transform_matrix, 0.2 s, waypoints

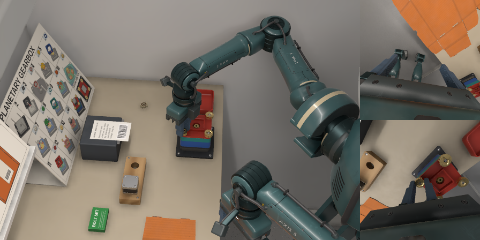R 259 -529 96, 0 0 -100, -94 -35 0, 23. L 410 -73 247, 0 0 -100, 0 -100 0, 110. Base. Camera 877 372 1268, -39 -58 -72, -84 54 2
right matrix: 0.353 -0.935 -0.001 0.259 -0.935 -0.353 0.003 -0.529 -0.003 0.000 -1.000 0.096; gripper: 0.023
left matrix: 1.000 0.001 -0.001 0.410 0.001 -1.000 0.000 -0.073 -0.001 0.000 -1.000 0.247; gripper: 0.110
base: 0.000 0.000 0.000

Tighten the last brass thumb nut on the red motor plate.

right matrix: -0.163 -0.987 -0.006 0.259 -0.987 0.163 -0.003 -0.529 0.004 0.006 -1.000 0.096; gripper: 0.013
left matrix: 1.000 0.001 -0.001 0.410 0.001 -1.000 0.000 -0.073 -0.001 0.000 -1.000 0.246
